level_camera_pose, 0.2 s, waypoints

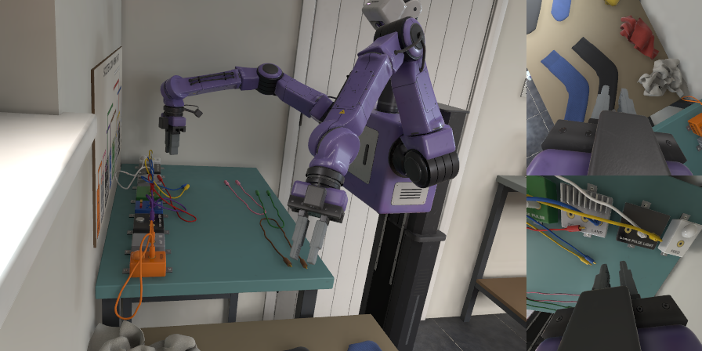R -274 414 1461, -1 100 -2, -62 1 79, 21. L 109 356 679, -20 84 -51, -93 1 37, 20. Base. Camera 1349, 3 31 95, 99 -11 0
R431604615499600498438501579021 L527589420480584449407501537020 B500500500

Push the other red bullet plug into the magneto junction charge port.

R432602609507599507414502552021 L527589420480584449407501538020
